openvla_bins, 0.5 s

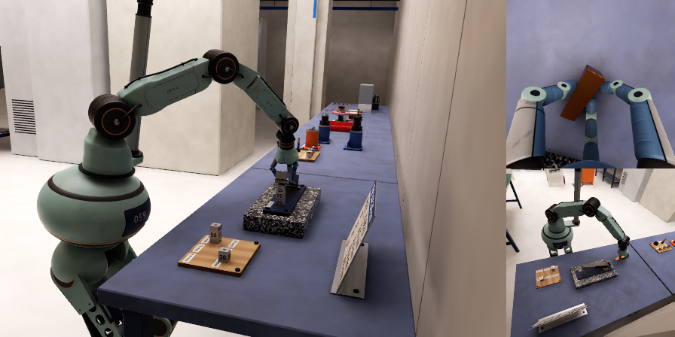R 134 41 1731, 4 84 53, 96 12 -26, 34, tips 0 -32 147, 22 13 146, -14 9 147. Base. Camera 1298, 4 -97 -25

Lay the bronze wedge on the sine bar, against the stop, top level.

128 128 128 128 128 128 4 128 150 117 105 115 112 147 114 113 128 128 128
